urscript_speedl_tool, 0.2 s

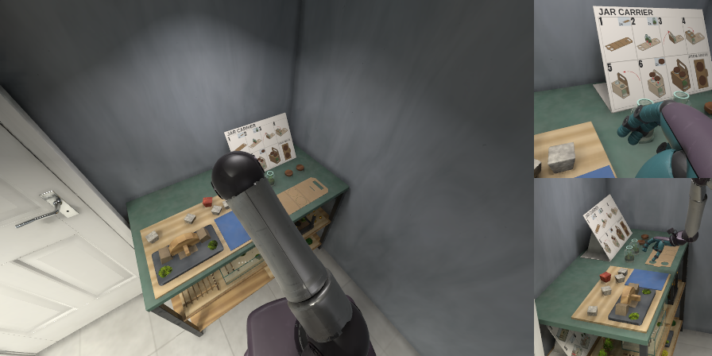R -88 712 542, -57 78 27, 15 -22 96, 71, tips 15 4 124, 24 89 125, 6 89 126, -10 40 66, -21 39 60. Camera 839, 0 71 71, 100 0 0

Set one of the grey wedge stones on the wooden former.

speedl(in_tool([0.018, 0.009, 0.022, 0.03, -0.14, -0.07]), a=5)
rq_move(69)
set_thumb([0.000, 0.000, 0.000])
set_index([0.000, 0.000, 0.000])
set_middle([0.000, 0.000, 0.000])
set_ring([0.000, 0.000, 0.000])
set_little([0.000, 0.000, 0.000])
